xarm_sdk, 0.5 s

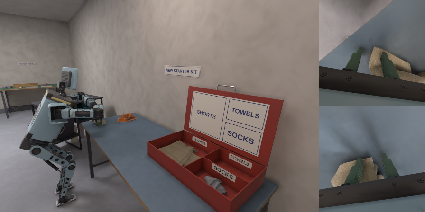R 447 -85 841, 0 0 -100, -96 -27 0, 44. L 450 121 835, 1 -1 -100, 68 -74 1, 44. Base. Camera -10 -1946 1561, 56 78 -26, 81 -58 1
right.set_servo_cartesian([447.3, -84.8, 841.5, -180.0, -0.1, -74.6])
right.set_gripper_position(339)
left.set_servo_cartesian([449.9, 121.2, 835.1, 179.4, 0.0, 42.6])
left.set_gripper_position(340)
base.move(0.0, 0.0, 0.0)

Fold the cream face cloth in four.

right.set_servo_cartesian([450.5, -91.2, 841.4, -180.4, -0.1, -56.5])
left.set_servo_cartesian([449.7, 121.4, 833.1, 179.7, 0.1, 42.7])
left.set_gripper_position(341)
base.move(0.0, 0.1, 0.0)
